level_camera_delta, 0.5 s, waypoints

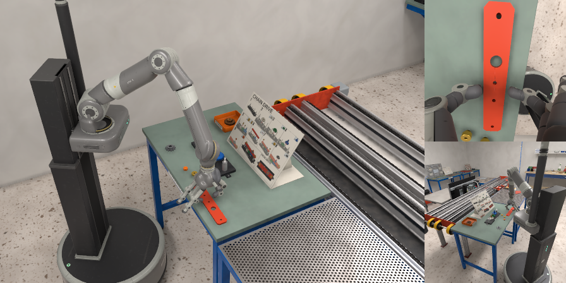R -20 1332 1344, 0 100 0, -90 0 -44, 48, tips 0 -37 158, 30 125 157, 0 34 160, -30 125 157. Base. Camera 1352, 0 60 80, 100 0 0

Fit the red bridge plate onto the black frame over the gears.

R500512500500500500499t500502500i500499501m500498500r500501500 B500500500
